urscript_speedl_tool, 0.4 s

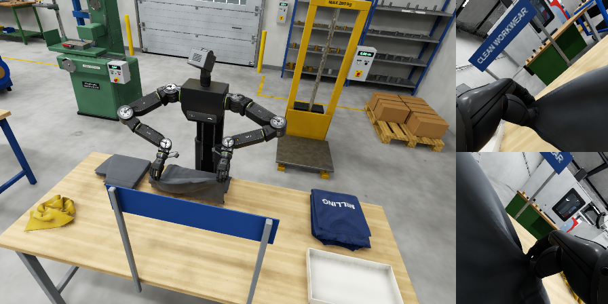R -330 1012 1103, -9 94 -32, -23 -33 -91, 0, tips 14 37 102, 18 50 106, 4 49 105, -11 45 102, -23 46 92. L 18 911 1007, -6 94 -34, 17 34 92, 0, tips 14 -38 102, 17 -50 105, 4 -48 105, -11 -43 102, -23 -45 92. Base. Camera 1155, 4 58 81, 100 -7 0

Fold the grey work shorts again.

speedl(in_tool([0.003, -0.017, -0.021, -0.07, 0.02, -0.05]), a=5) # right
rq_move(255) # right
set_thumb([0.000, 0.000, 0.000]) # right
set_index([0.000, 0.000, 0.000]) # right
set_middle([0.000, 0.000, 0.000]) # right
set_ring([0.000, 0.000, 0.000]) # right
set_little([0.000, 0.000, 0.000]) # right
speedl(in_tool([-0.003, 0.029, -0.032, 0.06, 0.02, 0.04]), a=5) # left
rq_move(255) # left
set_thumb([0.000, 0.000, 0.000]) # left
set_index([0.000, 0.000, 0.000]) # left
set_middle([0.000, 0.000, 0.000]) # left
set_ring([0.000, 0.000, 0.000]) # left
set_little([0.000, 0.000, 0.000]) # left
set_base([0.000, 0.000, 0.000])
